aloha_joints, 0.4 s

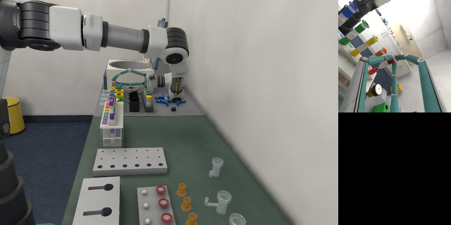R joints 69 85 -115 77 0 97 105, 366 -383 235, -1 100 -3, 88 2 48, 11, tips 0 -13 199, 9 4 198, -11 6 198. Torso joints 398. Base. Camera -670 -437 541, 89 -19 -40, -17 -98 8
[1.205, 1.488, -1.999, 1.344, 0.007, 1.701, 1.834, 0.06, 0.000, -0.013, 0.199, 0.009, 0.004, 0.198, -0.011, 0.006, 0.198, 0.398, 0.000, 0.000, 0.000]

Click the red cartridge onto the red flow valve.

[1.281, 1.459, -2.126, 1.321, 0.033, 1.703, 1.788, 0.00, -0.001, 0.001, 0.194, 0.003, -0.002, 0.196, 0.003, -0.009, 0.191, 0.398, 0.000, 0.000, 0.000]
